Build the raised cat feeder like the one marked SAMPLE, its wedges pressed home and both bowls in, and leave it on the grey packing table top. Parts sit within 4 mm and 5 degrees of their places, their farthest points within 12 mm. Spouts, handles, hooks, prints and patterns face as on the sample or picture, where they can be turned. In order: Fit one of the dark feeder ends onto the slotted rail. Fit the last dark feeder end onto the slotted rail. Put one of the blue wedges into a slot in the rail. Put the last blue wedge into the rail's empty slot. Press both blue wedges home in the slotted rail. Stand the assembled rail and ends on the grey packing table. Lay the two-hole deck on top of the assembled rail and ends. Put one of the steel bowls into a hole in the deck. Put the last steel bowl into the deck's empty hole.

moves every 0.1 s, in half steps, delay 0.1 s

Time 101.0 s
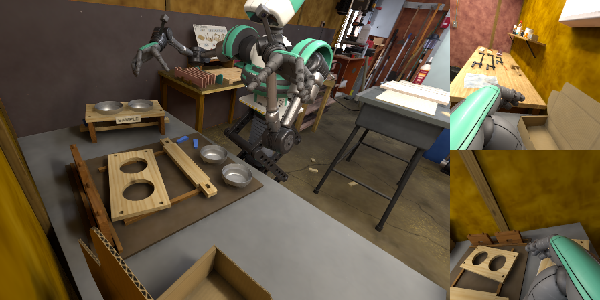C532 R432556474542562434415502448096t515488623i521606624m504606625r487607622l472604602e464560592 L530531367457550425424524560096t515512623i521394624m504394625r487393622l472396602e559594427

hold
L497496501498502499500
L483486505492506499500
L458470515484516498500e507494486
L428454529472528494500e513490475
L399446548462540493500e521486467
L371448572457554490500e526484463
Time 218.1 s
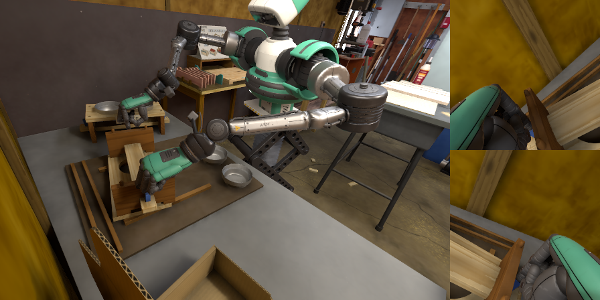C532 R425594419482596478412474459000t521544581i517547624m506544574r490540566l478539560e459527520 L463594350470595497585528545000t521456580i517451625m506457574r490460566l478461560e580537369

Ri499502501
Ri499503501 Li500503499
hold
Ri499504501 Li501503499
hold
R498532499 L497514497i501504499
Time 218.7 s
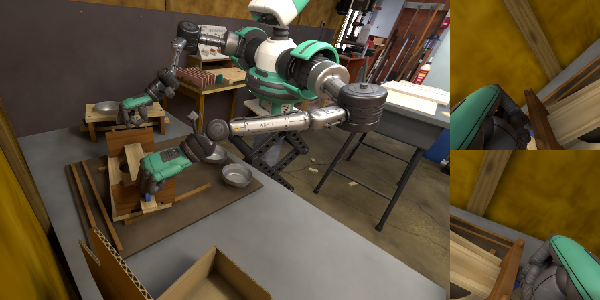C532 R425595419482596478413474459000t521544580i517546624m506544574r490540566l478539560e459528520 L463594350470595497585528545000t521456580i517451625m506457574r490460566l478461560e579538369

R500520500i499505502 L497504497
R500502500 L497488497
R500480500i499505502e502482501 L497468497
R499454502e504466508 L499444497
R500426504i500499500 L503432497i499499500
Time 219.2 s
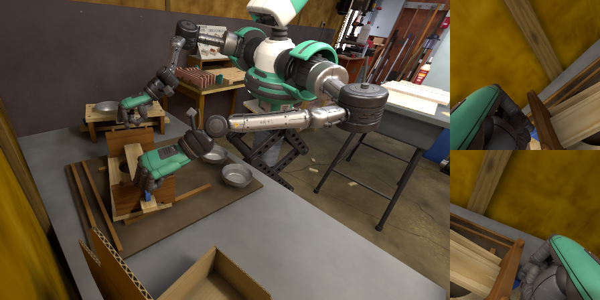C532 R425593419484597480412476459000t521544581i517551625m506544574r490540566l478539560e459527521 L462591349471596498585526545000t521456580i518455624m506457574r490460566l478461560e580537369

R501428509i500498499 L505436498i499498501e506478500
R500446506 L503454497i500498501
R497470503i500499500 L501476498
R498488499i500498500 Li500499500
Ri500499500 L500498500
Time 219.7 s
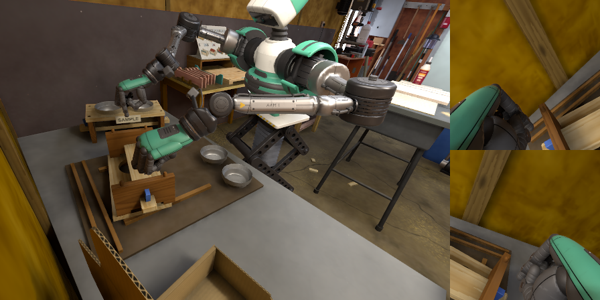C532 R425579420484597480412476459000t521544581i517548625m506544574r490540566l478539560e460519524 L463579348471596498585527545000t521456580i518453624m506457574r490460566l478461560e582533369

hold
hold
Ri500501500 Li500498501
B499501506
B497504517
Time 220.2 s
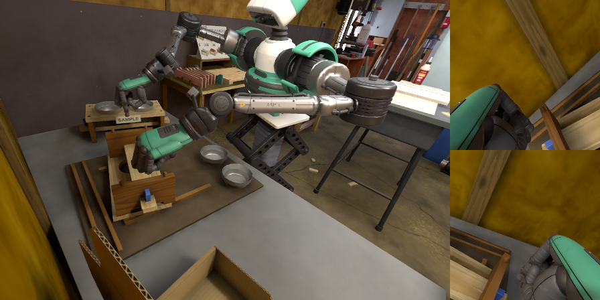C532 R425579420484597480412476458000t521544580i517546624m506544574r490540566l478539560e460519524 L463579348471596498585527545000t521456580i518454624m506457574r490460566l478461560e582533369

Ri500502501 Li499498500 B495507530
Ri500502501 B492510542
B490512554
Li500498501 B488514564
Li500498501 B487515571
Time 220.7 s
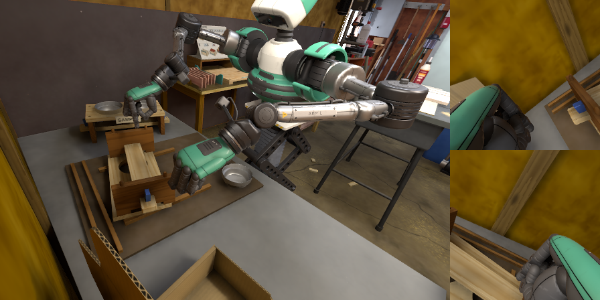C532 R441579400487597478419477447000t521544581i518547624m506544574r490540566l478539560e462519510 L489579334472596494578526556000t521456580i518454624m506457574r490460566l478461560e601533370

B486516577
B485517581
B484518584
B484518584
B485517582
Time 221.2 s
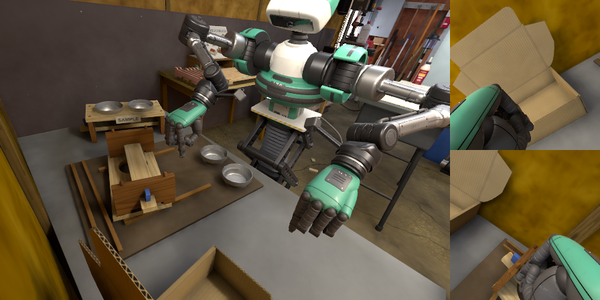C532 R483579366493597475436477427000t521544581i518547624m506544574r490540566l478539560e472519478 L547579316475596487560526575000t521456580i518452624m506457574r490460566l478461560e644533381

B486516577
B487516571
B489514563
B490512554
B492509543
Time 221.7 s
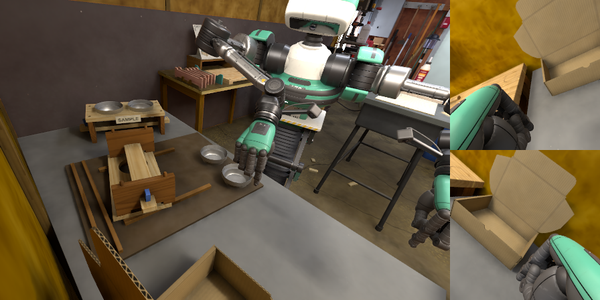C532 R529579347499597474456476413000t521544581i518547624m506544574r490540566l478539560e490519452 L603579314479596481539527588000t521456580i518452624m506457574r490460566l478461560e681533402

B494507531
B497504517
hold
hold
hold
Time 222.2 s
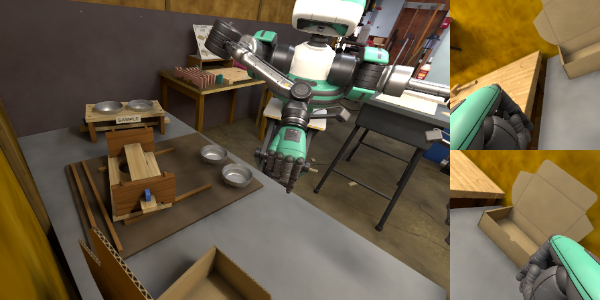C532 R543579343501597474463476410000t521544581i518547624m506544574r490540566l478539560e499519443 L620579316480596479533527591000t521456580i518452624m506457574r490460566l478461560e694533412

hold
hold
R490500505500502500500 L497496509500498504500
R472502511501506498500 L487492517503494510500
R445506522501510496500 L476484532505490515500
